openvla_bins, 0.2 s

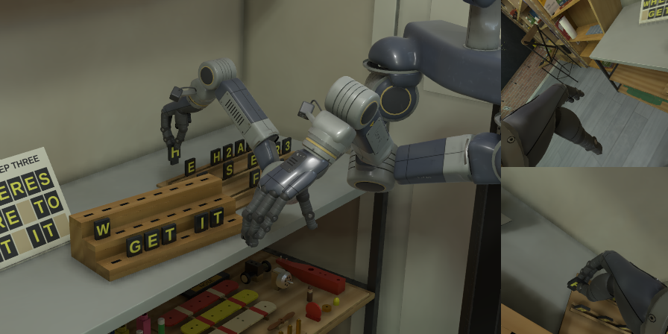R -186 -59 2047, -8 91 41, -74 -33 59, 3, tips 15 38 125, 23 56 126, 7 56 125, -10 43 56, -22 42 51. L 49 101 1370, -2 93 36, 91 -13 39, 96, tips 15 12 123, 21 -106 124, 4 -106 125, -13 -107 122, -28 -104 102. Base. Camera 843, 2 -93 -36

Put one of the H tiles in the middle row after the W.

117 138 94 129 131 129 0 128 128 128 128 128 128 128 128 128 128 128 128 128 128 128 128 128 128 128 128 128 255 128 128 128 128 128 128 128 128 128 128 128 128 128 128 128 128 128 128
